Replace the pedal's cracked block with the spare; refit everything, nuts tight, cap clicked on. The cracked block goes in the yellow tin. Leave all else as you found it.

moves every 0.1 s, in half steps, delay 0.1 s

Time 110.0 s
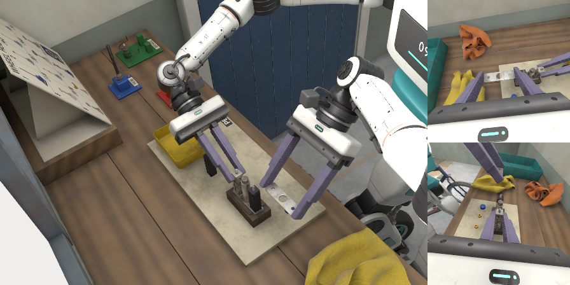C547 R484694404548553430417500443018e507642499 L504681377443572461443500582082e554616331

R500476500
R500452500
R500442500
R500440500
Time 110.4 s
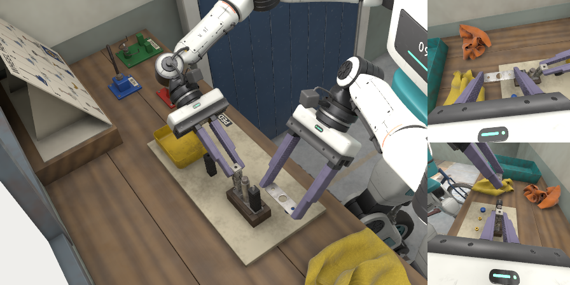C547 R484688404548553430417500444018e507640500 L504681377443572461443500582082e554616331

R501438502
R499438503501498502500
R495448515510486508500
R486464530520472516500
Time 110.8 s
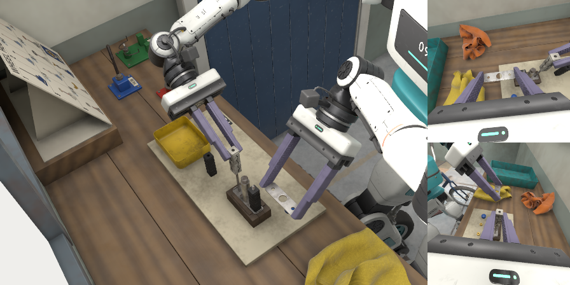C547 R484675404548554431419500442018e508634501 L504681377443572461443500582082e554616331

R476492548532458527500
R470514564537448538500
R466522569537444547500
R460522571534442552500
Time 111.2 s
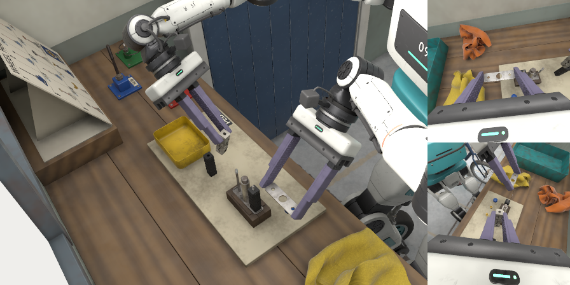C547 R478673416550578462441499419018e507626484 L504681377443572461443500582082e554616331

R456520569526442555500e515446493
R452520566520442556500e514442536
R450522566512442559500e514448574
R448526560503442560500e517458596
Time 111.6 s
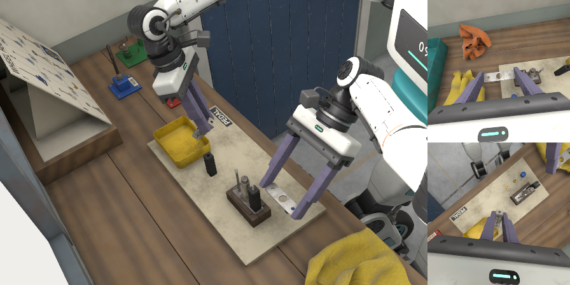C547 R469678430521598495482499402018e510615481 L504681377443572461443500582082e554616331

R447534555497444559500
R450542551496444557500
R452554547491442556500
R456560543485444555500
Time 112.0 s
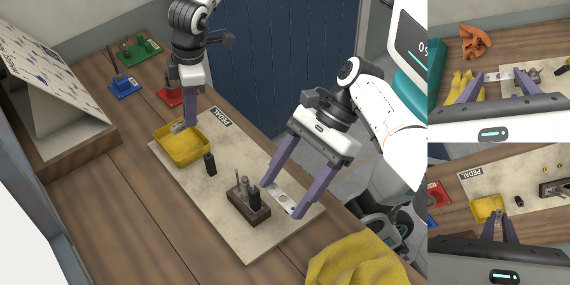C547 R457686442479598493526499403018e514610504 L504681377443572461443500582082e554617331

R465556534481452545500
R475544523483462532500
R486526511490478518500
hold
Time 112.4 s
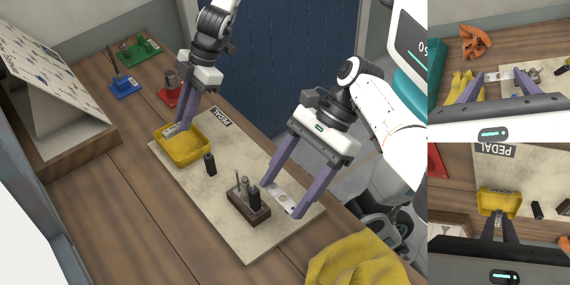C547 R450697449457586471556500417018e521619527 L504681377443572461443500582082e554617331

hold
R500500500500502500500
R500500500
hold
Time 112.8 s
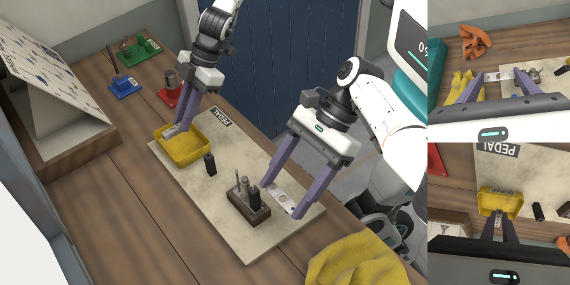C547 R450697449456585470557500418018e521621529 L504681377443572461443500582082e554617331

R500502500
R501524502
R502546503
R502554503
R501550502e493528500
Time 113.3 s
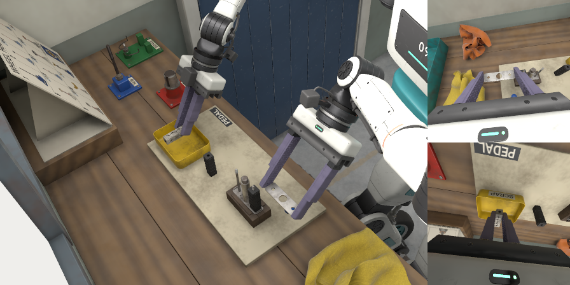C547 R450701449456585470557500418018e521623528 L504681377443572461443500582082e554617331

R498536501e493528500
R498522501e497512499
R500510500e499502498
Re500500500
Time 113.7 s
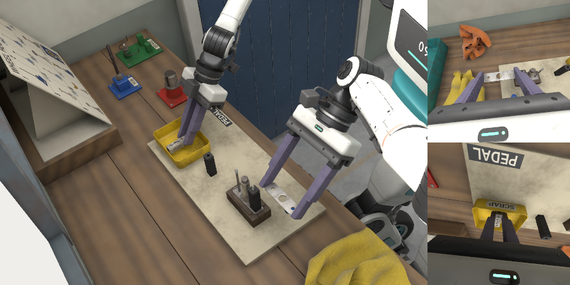C547 R450711449456585470557500418018e519627528 L504681377443572461443500582082e554617331

hold
hold
R500502500500500500516
hold
hold
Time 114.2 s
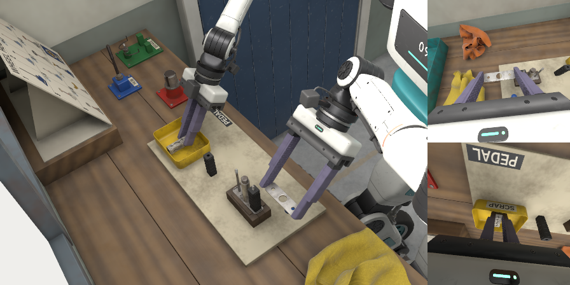C547 R450711449456585470557500418018e519627528 L504681377443572461443500582082e554617331

hold
hold
R500498500
R500494500
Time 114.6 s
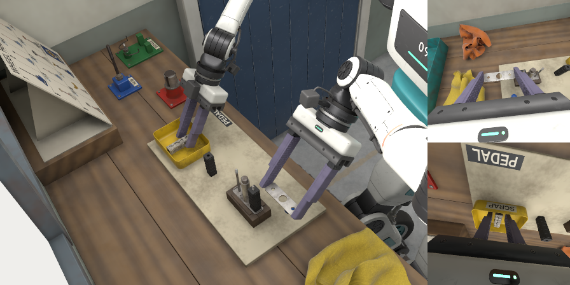C547 R450711449456585470557500418034e519627528 L504681377443572461443500582082e554617331

R500470500
R500444500501502497500
R502434499503510491500
R505440497508522483500
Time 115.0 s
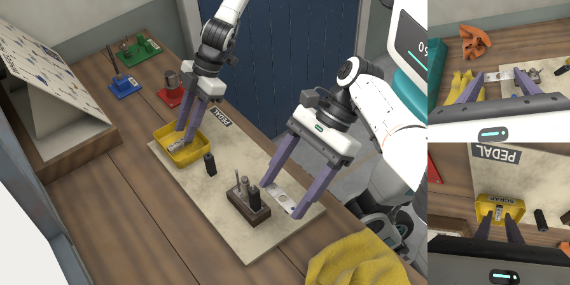C547 R450703450457585471556500417034e520625529 L504681377443572461443500582082e554617331

R509458492510532475500
R512478492513540468500
R515492493515546464500
R515496490514548463500
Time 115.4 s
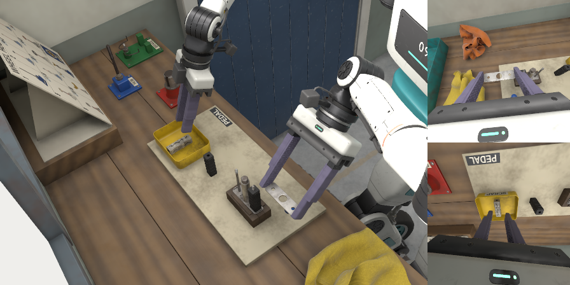C547 R452695448470595488532498405034e516618519 L504681377443572461443500582082e554617331

R517498486509548459500
R519498485503550457500
R520498483499550458500
R519496481496550460500
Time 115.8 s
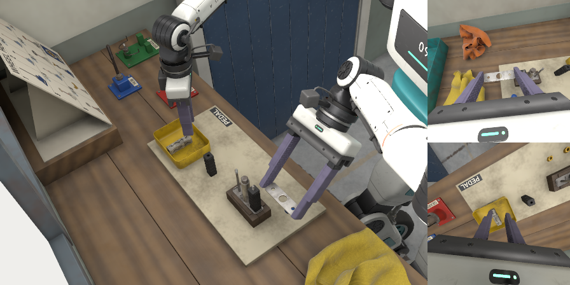C547 R456695445499600500495499400034e510619500 L504681377443572461443500582082e554616331

R516494478491550460500
R514494477487550461500
R513494475482550461500
R513492475481550463500
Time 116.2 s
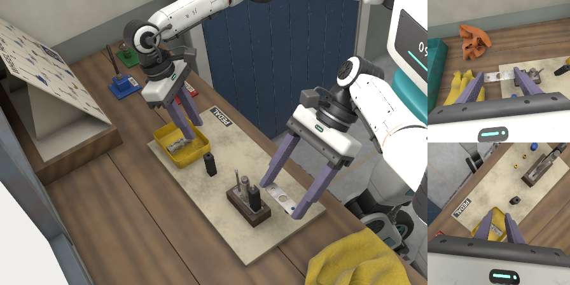C547 R460693440528595487458500409034e507626487 L504681377443572461443500582082e554616331

R512490474477550465500
R509490470473550470500
R506490472471548473500
R504490473472544475500e505516575
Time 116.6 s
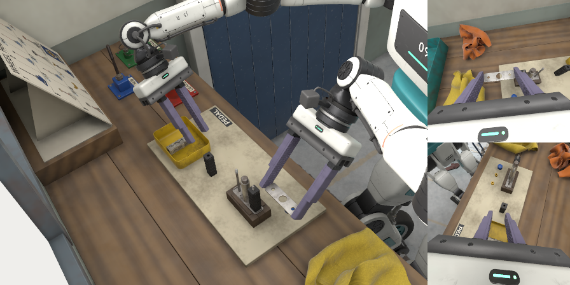C547 R463692435540583461430500428034e506634487 L504681377443572461443500582082e554617331

R502492484481528486500e503506553
hold
hold
R499500498500500500500
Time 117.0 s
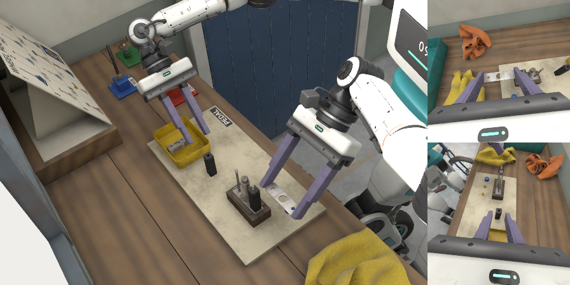C547 R463690431538572442417500445034e507636498 L504681377443572461443500582082e554616331

hold
R503506498500500500506
R509528487
R515550476
R518556472
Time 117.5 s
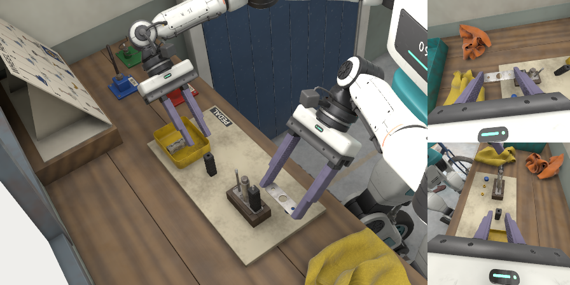C547 R464692430538572442417500445034e507637498 L504681377443572461443500582082e554616331

R515548476
R515540479
R513534480
R507522488
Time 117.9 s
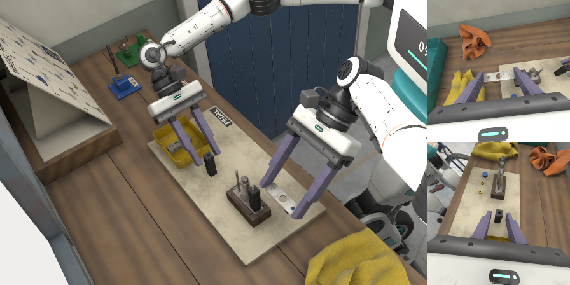C547 R468703424539572442417500445040e507642498 L504681377443572461443500582082e554616331

hold
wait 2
R500500500500500500460
hold
hold
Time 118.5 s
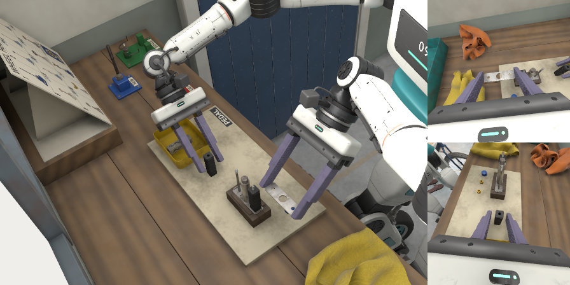C547 R468706423538572442417500445040e507643498 L504681377443572461443500582082e554616331

hold
hold
hold
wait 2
R500486500
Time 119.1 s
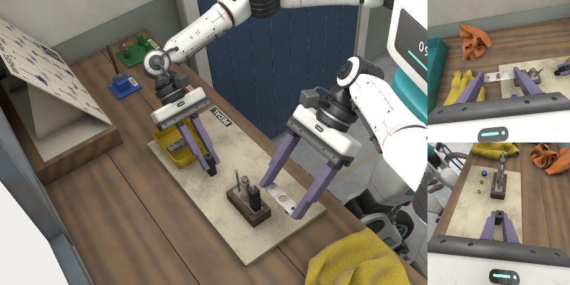C547 R469706423538572442417500445018e507643498 L504681377443572461443500582082e554616331

R500462500
R504436495
R513420487500498500500
R523416476e504450507
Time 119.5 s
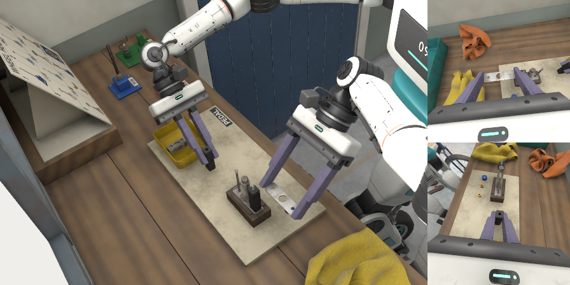C547 R469698422538572442417500445018e507639499 L504681377443572461443500582082e554616331

R533420467500498500500
R535430466
R531444471499498498500
R520464480
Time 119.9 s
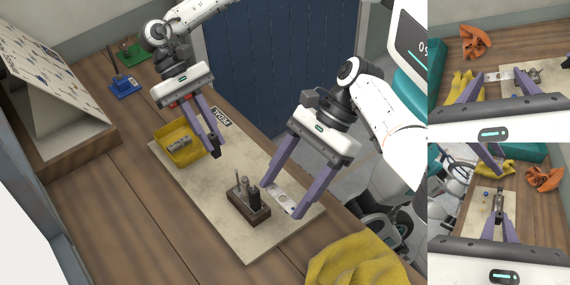C547 R475681416539573443417500444018e508630501 L504681377443572461443500582082e554616331

R510484489
hold
hold
hold
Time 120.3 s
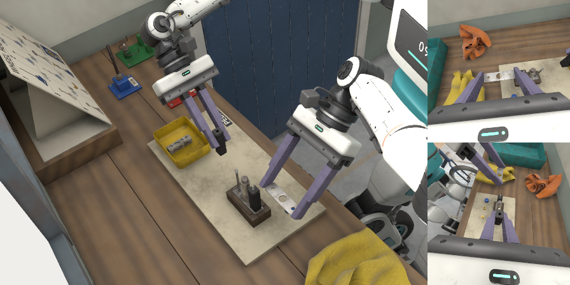C547 R478676413540572443418500443018e508627500 L504681377443572461443500582082e554616331

R515502479
R530504457
R535504447
R531502452498498501500
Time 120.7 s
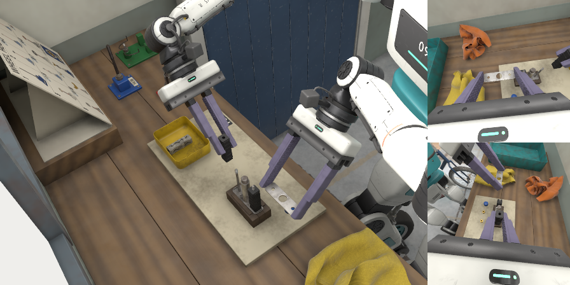C547 R482677407540572443418501443018e508627500 L504681377443572461443500582082e554616331

R519502471
R506502491
R500506500
R500512500
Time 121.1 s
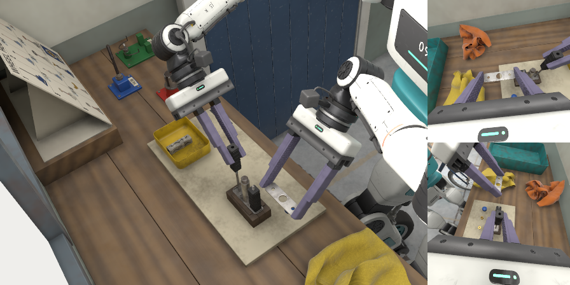C547 R485678402540572443418500442018e508627497 L504681377443572461443500582082e554616331

R500516500
R501514502e501498502
R501508502
R500502500
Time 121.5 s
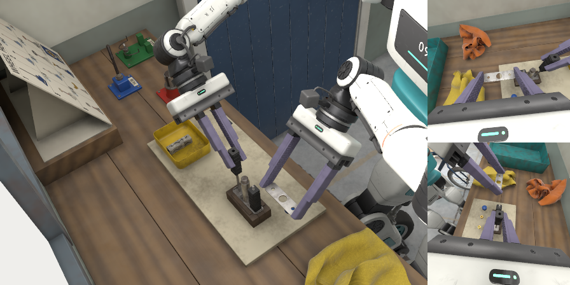C547 R485680402540572443418500442018e508628497 L504681377443572461443500582082e554617331

hold
hold
R500522500
R500544500
R500556500
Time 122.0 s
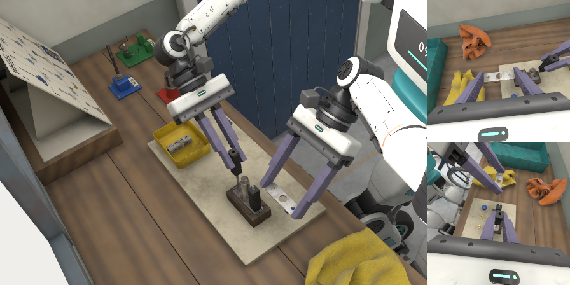C547 R485682402540572443418500442018e508629497 L504681377443572461443500582082e554616331

R498554501
R498548501
R500540500
R500528500501502502500
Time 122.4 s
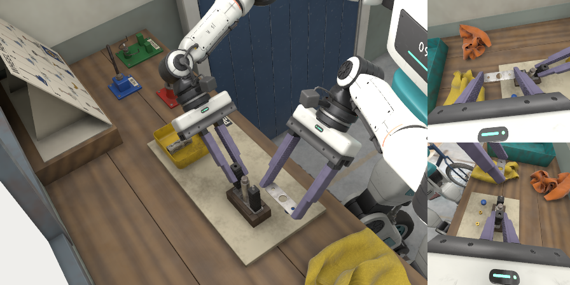C547 R485694402540572443418500442018e507635497 L504681377443572461443500582082e554616331

R500518500
R500508500
hold
hold
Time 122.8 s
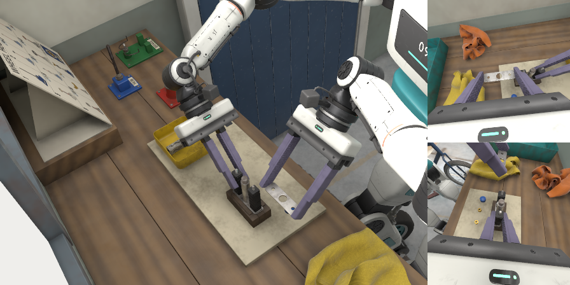C547 R485698402539572443418499443018e507637497 L504681377443572461443500582082e554616331

R500502500500500500518
hold
hold
hold
R500500500
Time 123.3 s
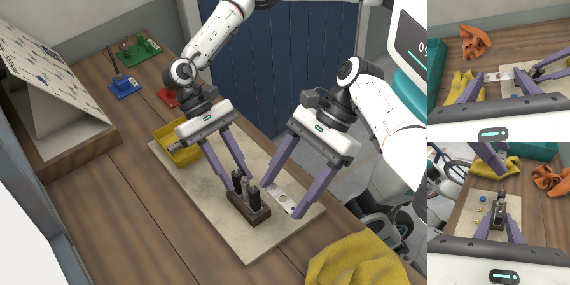C547 R485699402539572443418500443036e507637497 L504681377443572461443500582082e554617331

hold
R495490508 L494500516
R487476520 L482502542
R477460534499500498500 L471504569
R468450547495500496500 L462504586
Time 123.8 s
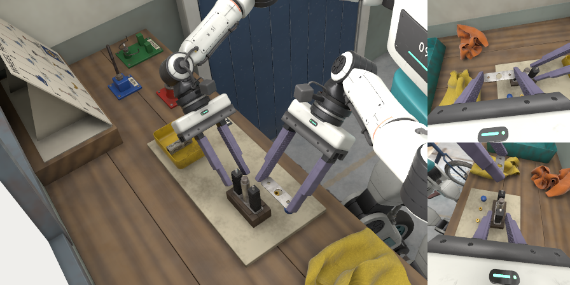C547 R484696404539572443418500443036e507636498 L502681381443572461443500582082e552617335

R462448553491500494500 L464504588501500502500
R461452558487498491500e501500509 L469502577501500502500
R465460553487498491500e502498503 L479502552
R472468542488500493500e496504498 L491502523
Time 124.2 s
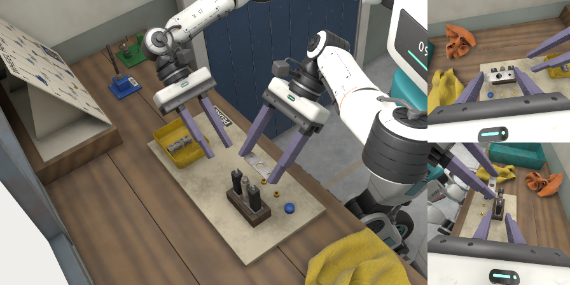C547 R475684417543566438418499443036e508635502 L494682401443572460443500582082e544619353

R481478526494500494500
hold
R498500501
R500500500500500500500
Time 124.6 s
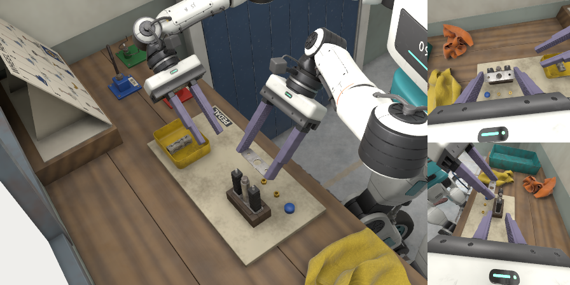C547 R472681422545562435418500443036e507635501 L494682402443572461443500582082e544619356

hold
L491502494
L478510484
L469516477500498500500
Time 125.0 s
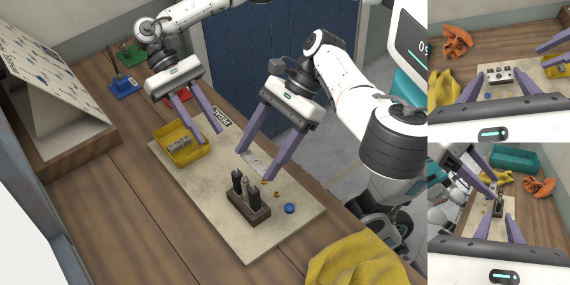C547 R472680422545562435418500443036e507635501 L492683401443572460443500582082e544619355

L466516477
L475510483
L487504491
L497504499
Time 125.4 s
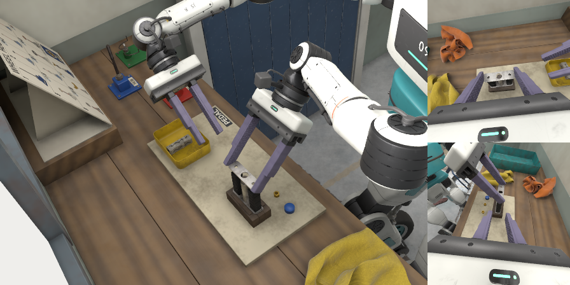C547 R472681422545562435418500443036e507635501 L486686397443572460442500582082e544621353

L501508502
L501512502
L500512500
L500512500
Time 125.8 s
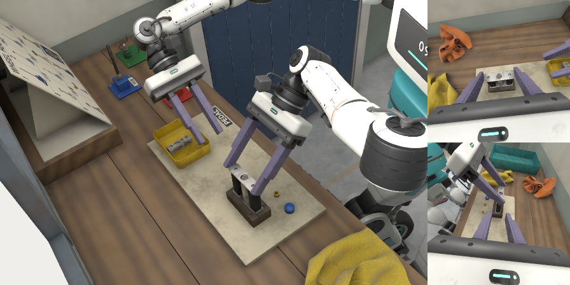C547 R472680422545562435418500443036e507635501 L486687397443572460442500582082e543622353

L500512500
L500510500
hold
hold
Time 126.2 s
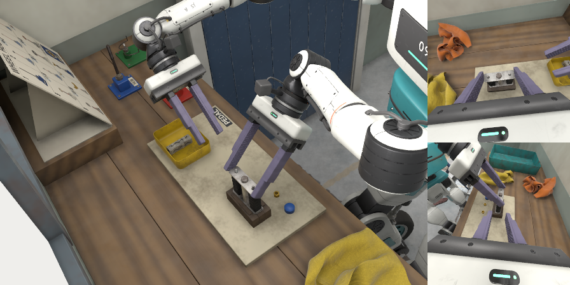C547 R472680422545562435418500443036e507635501 L486690397443572460442500582082e543624353

hold
L500502500500500500514
hold
hold
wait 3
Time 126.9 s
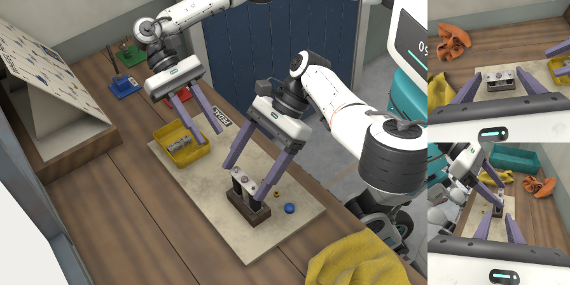C547 R472681422545562435418500443036e507635501 L486690397443572460442500582096e543624353

L505490504
L513474509
L518462513
L519458511
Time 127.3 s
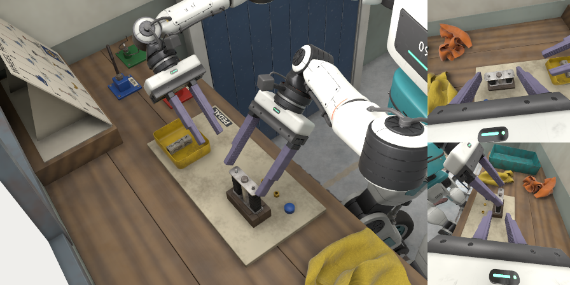C547 R472680422545562435418500443036e507635501 L488686398443572460442500582096e543623353

L515468509
hold
hold
hold
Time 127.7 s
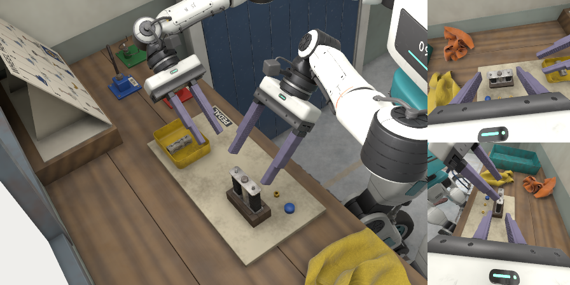C547 R472680422545562435418500443036e507635501 L490681400443572460442500582096e544619354

hold
L507506515514492481460
L516512528528482463460
L520516539541476452460
L524522549549474447500
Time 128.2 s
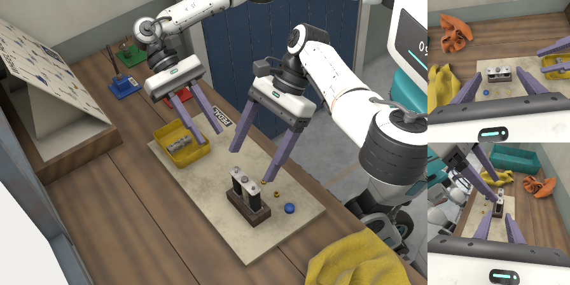C547 R472680422545562435418500443036e507635501 L492682402456583465437500578096e543621354

L525532550553470449460
L522546545550466456468
L513566527531466475500
L505578511512470490500
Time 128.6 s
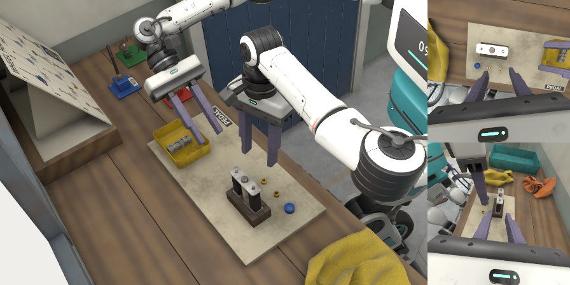C547 R472680422545562435418500443036e507635501 L497689413496600495421500561056e541632354

L502570503503476498500
L500554500500482500500
L500530500499490503500
hold
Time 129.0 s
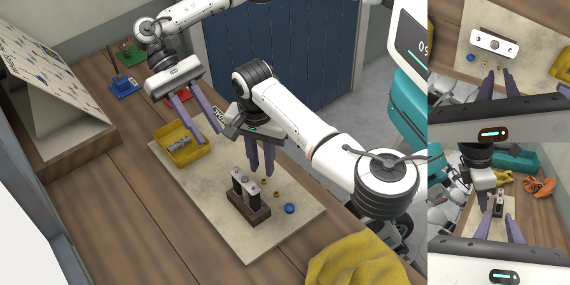C547 R472680422545562435418500443036e507635501 L498704414501600500411501545026e541641353

L499500498500500500500
hold
hold
L500516500
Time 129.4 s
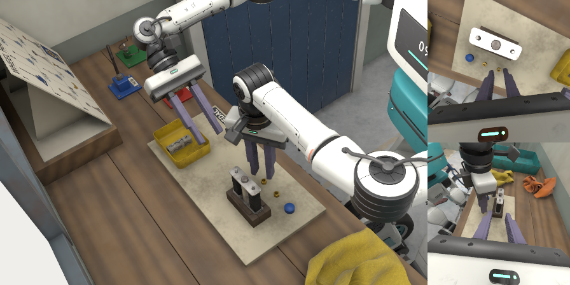C547 R472680422545562435418500443036e507635501 L498705414501600500410500544026e541641353

L500534500
L500538500
L500532500
L500518500
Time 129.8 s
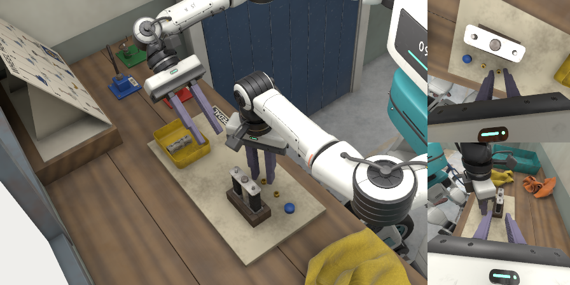C547 R472681422545562435418500443036e507635501 L498711414501600500410501544026e541644353

hold
hold
L500500500501500502474
hold
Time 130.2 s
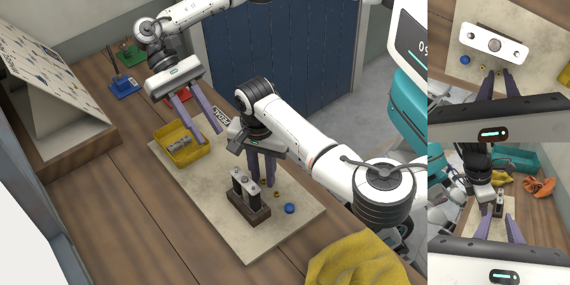C547 R472680422545562435418500443036e507635501 L498713414500600500410500544026e541645353

hold
hold
hold
hold
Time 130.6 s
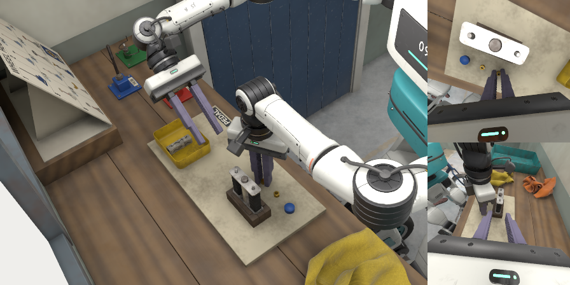C547 R472680422545562435418500443036e507635501 L498713414500600501410500544011e541645353

L500496500
L500474500500498500500
L499448498500492500500
L494428494499474498500
L488414493499458498500
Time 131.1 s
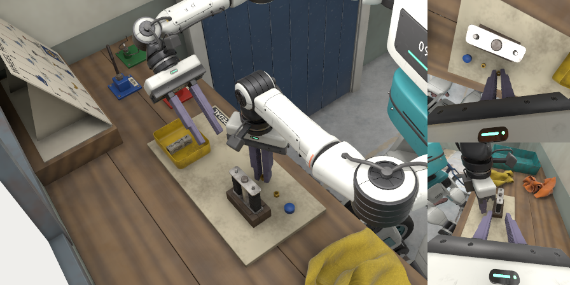C547 R472680422545562435418500443036e507635501 L498708414500600501409499541011e541642352

L486408493500450500500
L482410487498448501500
L468424476498442501500
L452440466500438500500
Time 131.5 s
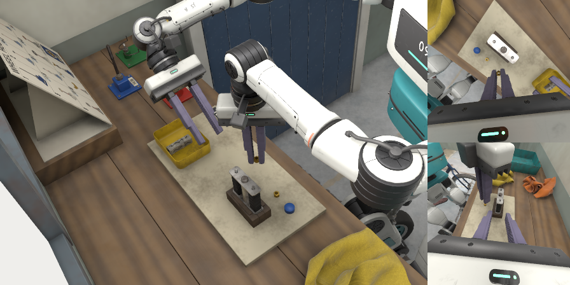C547 R472680422545562435418500443036e507635501 L495688412500600500400500507011e541632354

L450464463500446500500
L458482468500462500500
L476494482498480501500
hold
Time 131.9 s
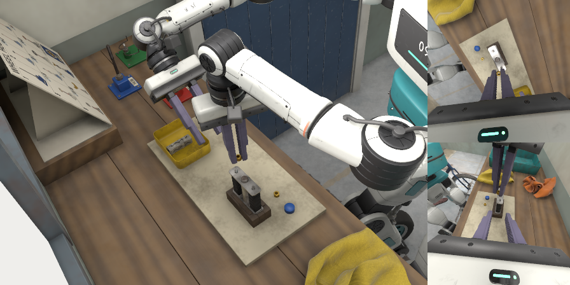C547 R472681422545562435418500443036e507635501 L485679405500600500405500468011e541627358

hold
L500500500501500502500
hold
hold
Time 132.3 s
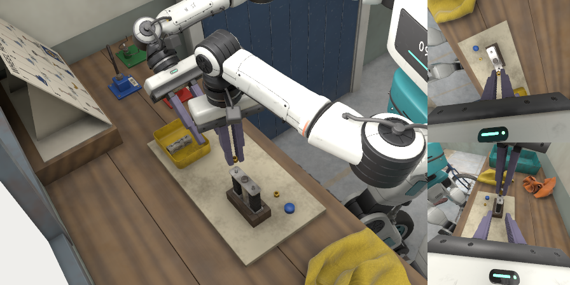C547 R472680422545562435418500443036e507635501 L484679404499600499406499466011e541627358

L500524500
L498546501501500497500
L500538500
L500516500
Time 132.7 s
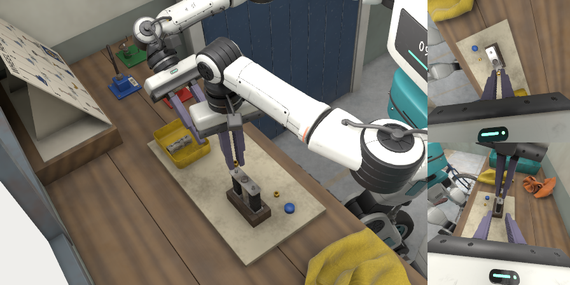C547 R472680422545562435418500443036e507635501 L484683404500600500406500465011e541629357

L500506500
L500506500
L500508500
L500506500
